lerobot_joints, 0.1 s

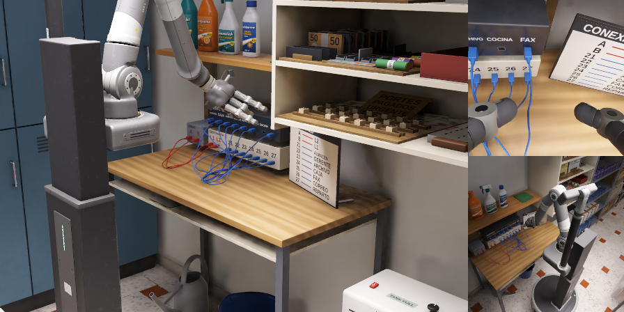R joints -14 14 -8 145 47 -32 70, 558 -27 1061, 69 -23 -69, -18 -97 15, 60, tips 0 -43 167, 30 121 160, 0 41 169, -30 125 157. Torso joints 851. Camera -932 -1673 1544, 63 72 -27, 75 -66 0
{"j1.pos": -14.4, "j2.pos": 13.8, "j3.pos": -7.8, "j4.pos": 145.0, "j5.pos": 46.9, "j6.pos": -31.8, "j7.pos": 70.3, "grip.pos": 39, "thumb_x.pos": 0.0, "thumb_y.pos": -42.5, "thumb_z.pos": 166.8, "index_x.pos": 30.3, "index_y.pos": 121.0, "index_z.pos": 160.4, "middle_x.pos": 0.0, "middle_y.pos": 40.5, "middle_z.pos": 169.2, "ring_x.pos": -30.3, "ring_y.pos": 124.6, "ring_z.pos": 156.8, "t1.pos": 851.1}

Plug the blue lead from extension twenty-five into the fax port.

{"done": true}
